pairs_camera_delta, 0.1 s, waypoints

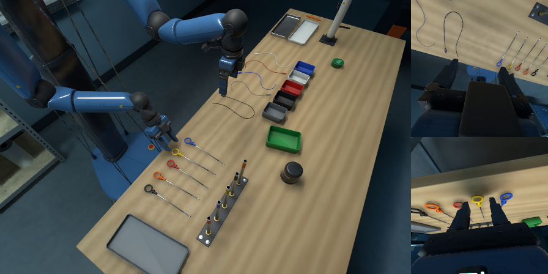R -148 29 950, 44 71 55, 52 -70 48, 45. L 86 -203 832, 0 57 82, -45 74 -51, 94. Camera 844, 0 -57 -82

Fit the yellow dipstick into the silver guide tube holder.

R: position x=+5 y=+7 z=+0 rotation rx=+0.5 ry=+0.1 rz=+0.2 | L: position x=+0 y=+0 z=+1
